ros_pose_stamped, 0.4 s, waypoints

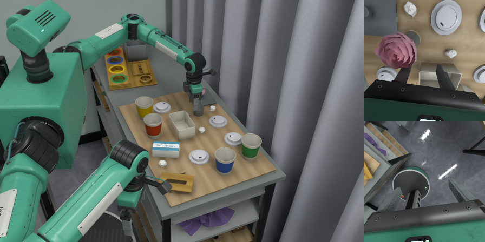R 356 -373 259, -1 0 -100, -23 -97 0, 110. L 564 332 107, 0 1 -100, 20 -98 -1, 56. Base. Camera 450 -998 1080, 4 78 -63, 100 -4 1
right_pose: {position: {x: 0.3556, y: -0.3726, z: 0.2591}, orientation: {x: 0.993, y: -0.116, z: -0.005, w: 0.001}}
right_gripper: {position: 0.1100}
left_pose: {position: {x: 0.5640, y: 0.3323, z: 0.1073}, orientation: {x: -0.995, y: -0.102, z: 0.001, w: 0.004}}
left_gripper: {position: 0.0565}
base: {forward: 0.0000, left: 0.0000, turn_left: 0.000}

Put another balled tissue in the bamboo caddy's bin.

right_pose: {position: {x: 0.3559, y: -0.3734, z: 0.2589}, orientation: {x: 0.993, y: -0.116, z: -0.005, w: 0.001}}
left_pose: {position: {x: 0.6032, y: 0.2533, z: 0.0835}, orientation: {x: -0.995, y: -0.103, z: -0.002, w: -0.001}}
